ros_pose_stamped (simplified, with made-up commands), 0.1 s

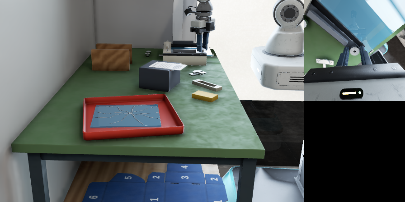R 380 -57 72, -1 0 -100, -61 -79 1, 28. Base. Camera 435 1506 402, 9 -93 -34, -99 -10 0
pose: {position: {x: 0.3801, y: -0.0574, z: 0.0725}, orientation: {x: 0.946, y: -0.324, z: -0.004, w: 0.003}}
gripper: {position: 0.0284}
base: {forward: 0.0000, left: 0.0000, turn_left: 0.000}

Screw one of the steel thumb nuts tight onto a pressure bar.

pose: {position: {x: 0.3800, y: -0.0573, z: 0.0729}, orientation: {x: 0.975, y: -0.220, z: -0.005, w: 0.002}}
gripper: {position: 0.0174}
base: {forward: 0.0001, left: 0.0000, turn_left: 0.000}
